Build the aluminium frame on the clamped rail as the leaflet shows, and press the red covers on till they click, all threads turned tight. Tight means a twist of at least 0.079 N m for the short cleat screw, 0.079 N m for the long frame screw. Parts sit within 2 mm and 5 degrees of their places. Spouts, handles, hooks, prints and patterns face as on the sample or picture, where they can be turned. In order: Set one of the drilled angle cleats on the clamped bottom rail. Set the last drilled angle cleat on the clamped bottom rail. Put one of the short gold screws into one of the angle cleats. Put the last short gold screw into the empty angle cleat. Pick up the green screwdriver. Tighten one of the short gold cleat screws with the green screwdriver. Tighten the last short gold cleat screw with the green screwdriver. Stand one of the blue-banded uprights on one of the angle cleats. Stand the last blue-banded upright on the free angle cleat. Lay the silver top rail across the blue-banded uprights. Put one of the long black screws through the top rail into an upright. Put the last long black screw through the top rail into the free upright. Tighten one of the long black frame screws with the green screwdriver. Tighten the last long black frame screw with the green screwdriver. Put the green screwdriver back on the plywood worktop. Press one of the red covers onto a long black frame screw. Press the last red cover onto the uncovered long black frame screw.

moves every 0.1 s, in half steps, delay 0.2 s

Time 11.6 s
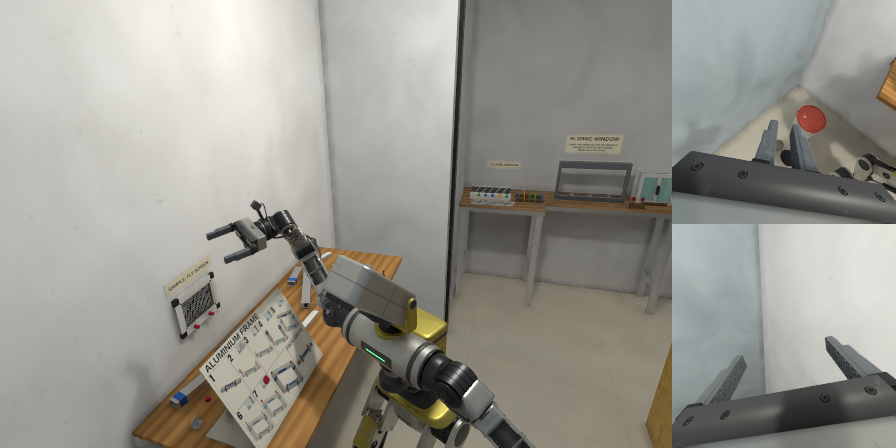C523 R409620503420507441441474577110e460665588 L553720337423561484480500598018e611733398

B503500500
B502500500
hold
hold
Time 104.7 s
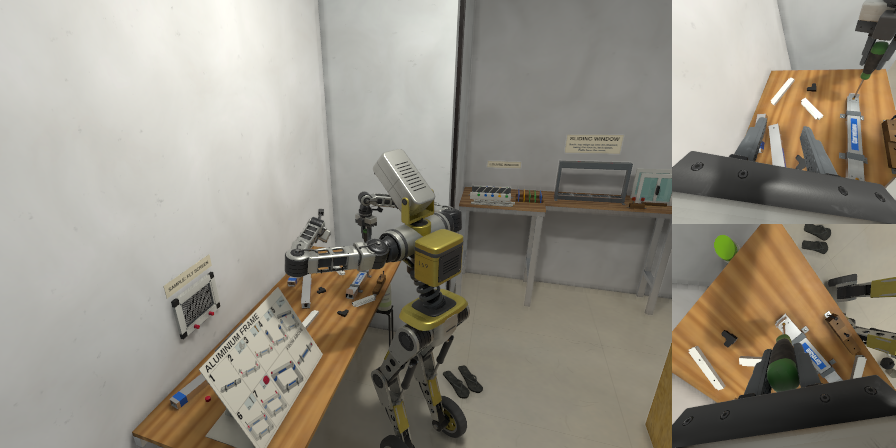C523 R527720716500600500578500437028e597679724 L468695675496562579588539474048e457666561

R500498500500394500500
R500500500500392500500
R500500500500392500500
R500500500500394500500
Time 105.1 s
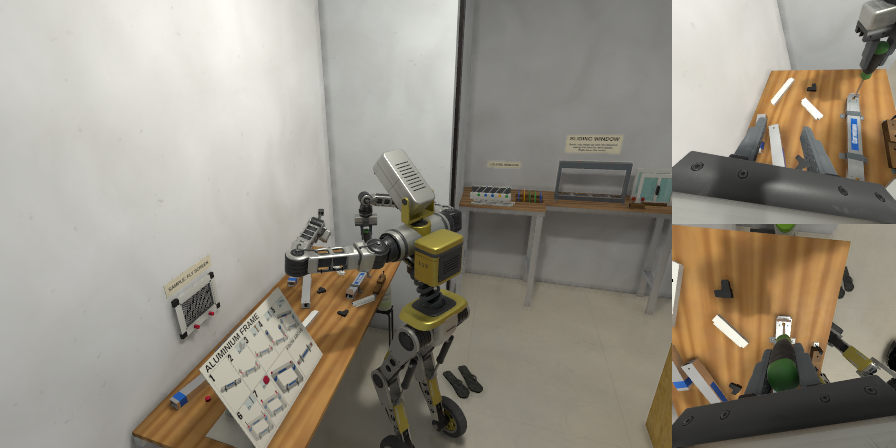C523 R527720716500600500599500512028e597679724 L468695675496562579588539474048e457665561

R499500502500394500500
R500500500500392500500
R500498500500392500500
R500498500500394500500
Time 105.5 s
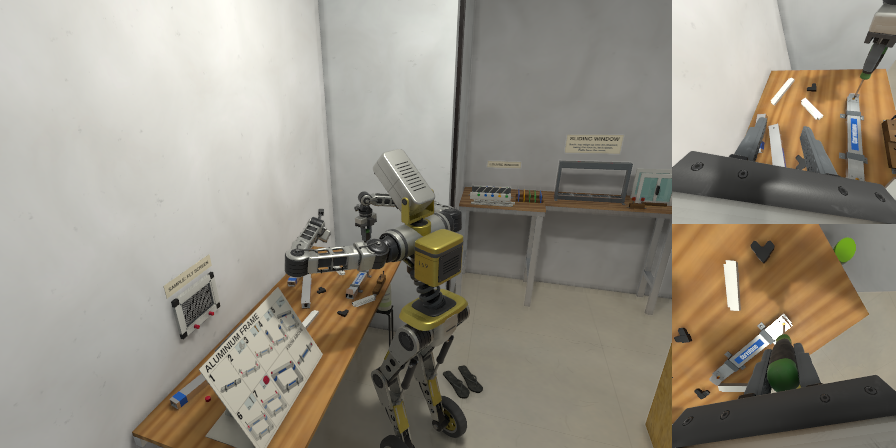C523 R527720716500600500560500580028e597678724 L468695675496562579588539473048e457665561

R500500500500394500500
R500500500500392500500
R500500500500392500500
R500500500500394500500
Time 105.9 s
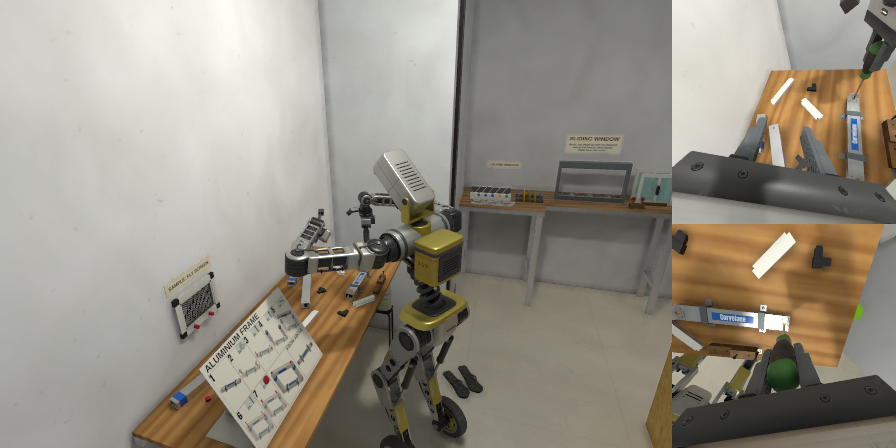C523 R527720716500600500484500599028e597677724 L468695675496562579588539473048e457665561

R500500500500394500500
R498498499500394500500
R498498499500392500500
R500500500500392500500
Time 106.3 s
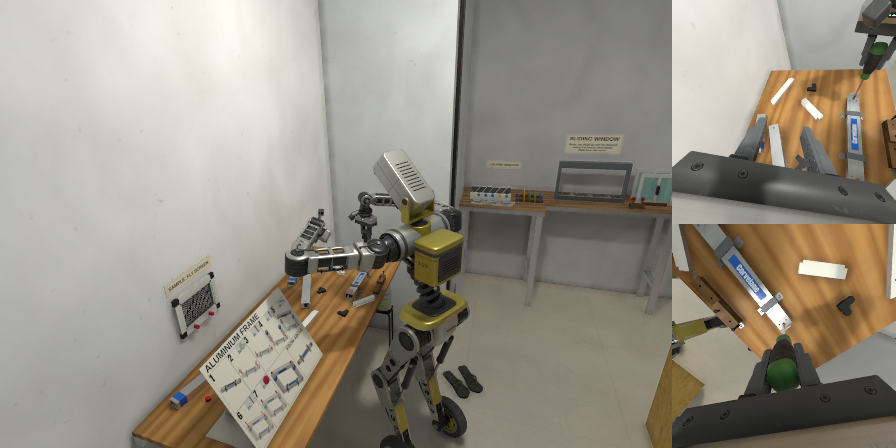C523 R526720716500600500413500549028e597677725 L468695675496562579588539473048e457665561

R500500500500394500500
R500500500500394500500
R500502500500400500500
R500506500500438500500
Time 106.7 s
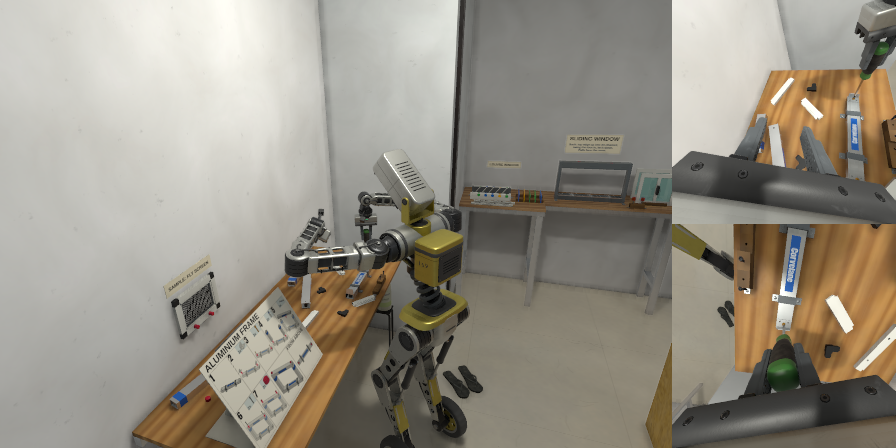C523 R526720716500600500402500481028e597676725 L468695675496562579588539473048e457665561

R500512500500484500500
R500510500501540498500
R500504500500586500500
R500504500500606500500
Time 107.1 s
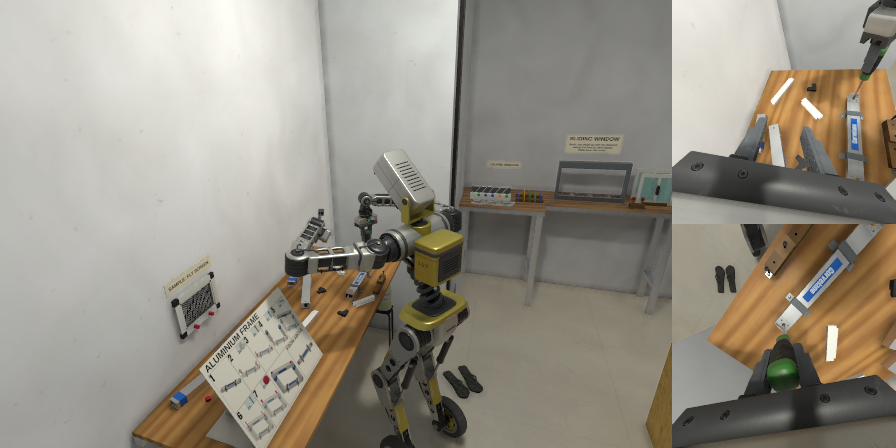C523 R526721716500600500410500457028e597677724 L469695675496562579588539474048e457665561

R500504500500610500500
R500504500500610500500
R502504501500610500500
R502504501500610500500
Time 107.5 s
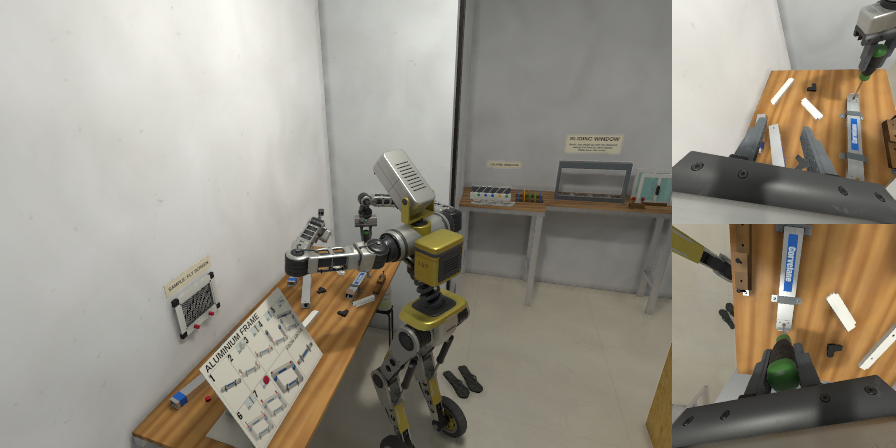C523 R526721716500600500403500525028e597678724 L468695675496562579588539474048e457666561

R500504500500610500500
R500504500500610500500
R500504500500610500500
R500504500500610500500
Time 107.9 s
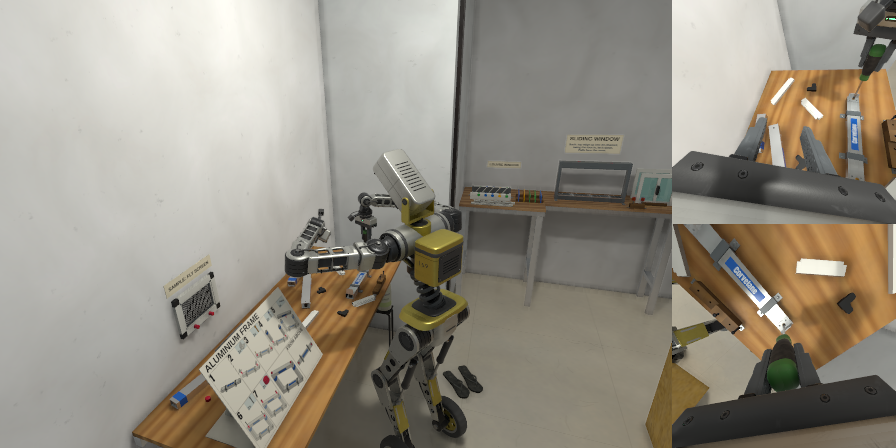C523 R526721716500600500460500592028e597678724 L468695675496562579588539473048e457666561

R501504498500610500500
R501504498500608500500
R500504500500608500500
R500504500500610500500
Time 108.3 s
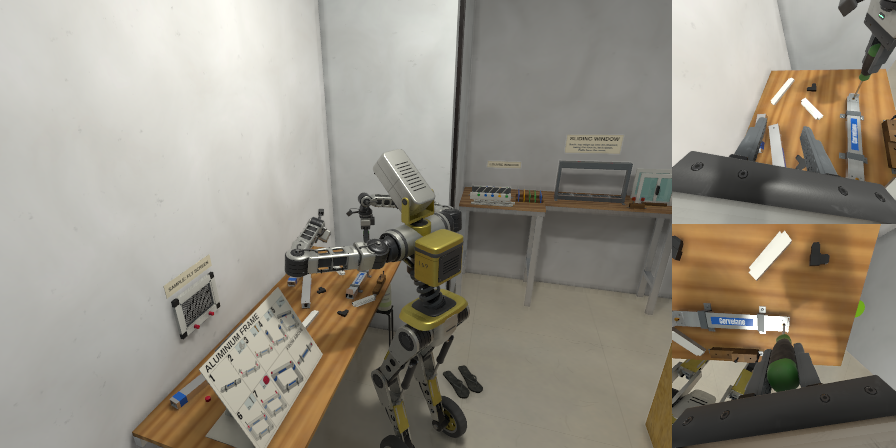C523 R527722716500600500538500592028e597679724 L468695675496562579588539474048e457665561

R500504500500610500500
R500504500500610500500e500500500
R500504500500610500500
R501504498500610500500
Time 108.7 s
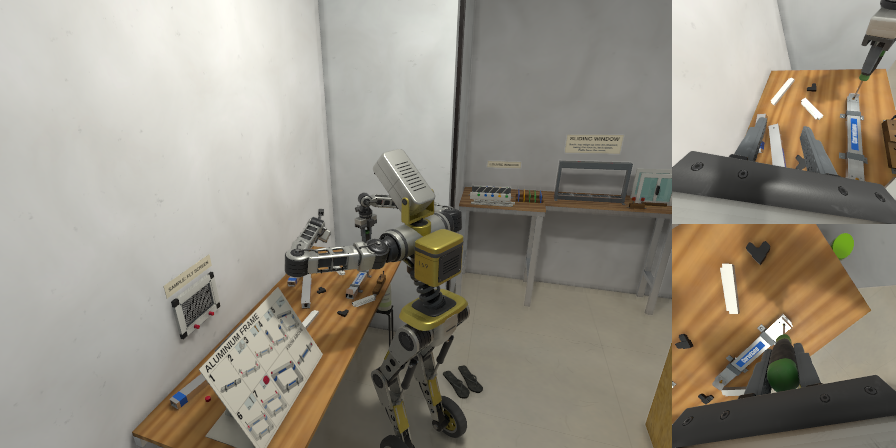C523 R527722716500600500593500536028e597680724 L468695675496562579588539474048e457665561

R501504498500610500500
R500504500499610502500
R500504500499610502500
R500504500500610500500
